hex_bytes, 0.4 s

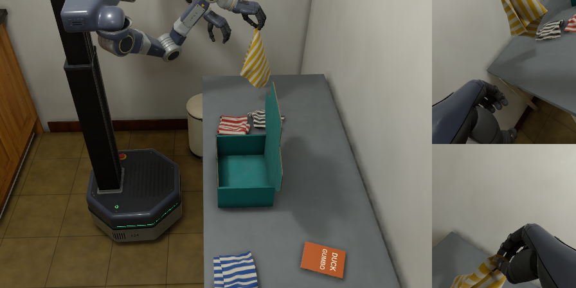R 161 882 1622, 37 93 0, 93 -37 1, 0, tips 16 44 122, 21 58 125, 4 58 124, -13 55 122, -28 57 109. L 9 1102 1886, 12 99 -6, -90 14 42, 43, tips 15 -18 124, 21 -76 125, 4 -76 125, -12 -76 122, -27 -78 109. Base. Camera 2044, 0 69 72, 100 0 0

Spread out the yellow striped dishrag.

8FF8698247F183979BFE98008008008008008008008008008008008008008008008008008008008008008E180080080080080080080080080080080080080080080077E838780
